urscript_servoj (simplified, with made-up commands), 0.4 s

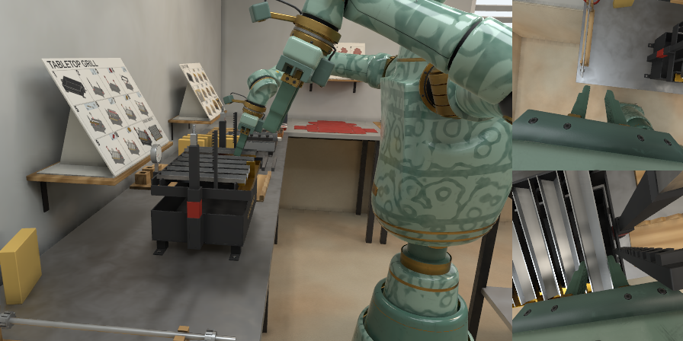R joints 106 39 -110 105 -127 81 47, 531 -174 203, 31 0 -95, 0 -100 0, 36. L joints 77 90 -41 122 132 -119 -115, 397 431 388, 39 2 -92, -10 -99 -7, 28. Torso joints 341. Base. Camera 365 1053 484, 9 -96 -27, -99 -10 3
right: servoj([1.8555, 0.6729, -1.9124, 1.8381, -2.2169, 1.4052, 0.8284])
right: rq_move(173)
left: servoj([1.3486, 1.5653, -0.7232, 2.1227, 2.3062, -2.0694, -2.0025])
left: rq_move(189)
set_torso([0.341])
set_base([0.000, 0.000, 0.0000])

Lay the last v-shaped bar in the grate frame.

right: servoj([1.8237, 0.6673, -1.9181, 1.8220, -2.2389, 1.3811, 0.8416])
right: rq_move(196)
left: servoj([1.3486, 1.5640, -0.7234, 2.1221, 2.3057, -2.0699, -2.0020])
